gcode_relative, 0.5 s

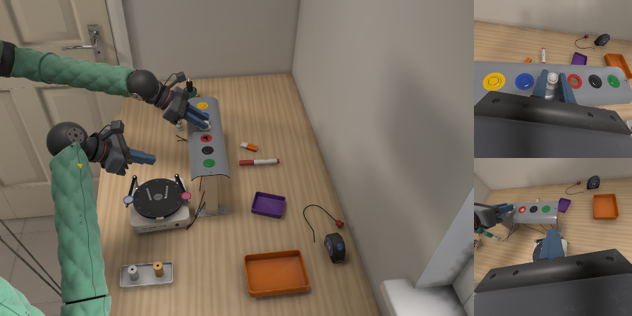R 537 -36 282, 81 -8 -58, -10 -100 -1, 0. L 758 120 201, 68 -45 -58, -55 -83 1, 21. Base. Camera 341 -825 1078, 35 61 -71, 88 -48 1

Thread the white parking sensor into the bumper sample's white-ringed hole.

T1 G91 G1 X0.0 Y-0.1 Z0.0
T2 G91 G1 X0.7 Y-0.3 Z-3.2 A0.1 B-0.2 C0.0 S0.0
